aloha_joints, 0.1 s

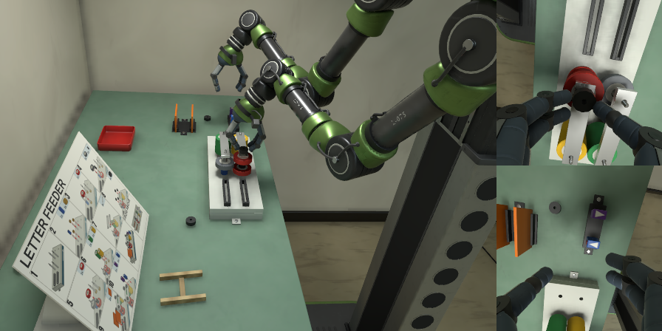R joints 59 20 97 39 -100 119, 403 -622 176, 0 0 -100, -97 -25 0, 62, tips 0 -40 145, 12 39 147, -12 39 147. L joints -67 27 78 -38 -90 -114, 368 -278 138, 0 0 -100, 100 8 0, 25, tips 0 25 144, 12 -17 144, -12 -17 144. Torso joints 681. Base. Camera 513 773 773, -13 -82 -55, -99 9 9
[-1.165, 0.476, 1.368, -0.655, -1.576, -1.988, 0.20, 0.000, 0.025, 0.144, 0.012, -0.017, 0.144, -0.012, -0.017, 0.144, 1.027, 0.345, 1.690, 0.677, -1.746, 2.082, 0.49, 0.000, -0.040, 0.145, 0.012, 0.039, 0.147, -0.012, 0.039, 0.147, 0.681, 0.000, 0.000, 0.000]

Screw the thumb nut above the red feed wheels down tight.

[-1.163, 0.513, 1.308, -0.696, -1.681, -1.825, 0.20, 0.000, 0.026, 0.146, 0.012, -0.024, 0.146, -0.012, -0.025, 0.146, 1.027, 0.344, 1.694, 0.677, -1.748, 2.083, 0.50, 0.000, -0.041, 0.146, 0.012, 0.040, 0.147, -0.012, 0.040, 0.147, 0.681, 0.000, 0.000, 0.000]
